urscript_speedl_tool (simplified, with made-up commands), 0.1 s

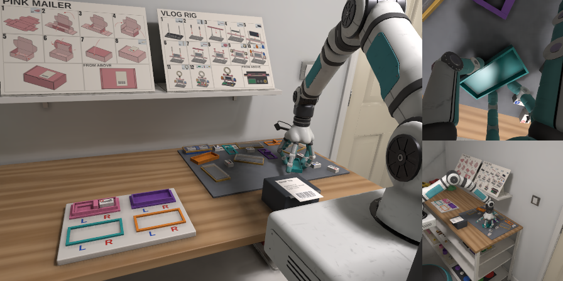R 340 426 975, 0 100 0, 98 0 -17, 54, tips 0 -35 147, 112 -37 130, 20 28 146, -20 29 146, -111 -36 131. Base. Camera 453, 1 34 94, 100 -4 0

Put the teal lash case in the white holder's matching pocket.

speedl(in_tool([0.000, -0.003, -0.008, 0.00, 0.00, 0.00]), a=5)
rq_move(194)
set_thumb([0.000, 0.021, -0.001])
set_index([0.000, 0.000, 0.000])
set_middle([-0.009, -0.014, 0.002])
set_ring([0.008, -0.014, -0.001])
set_little([0.011, 0.000, 0.008])
set_base([0.000, 0.000, 0.00])
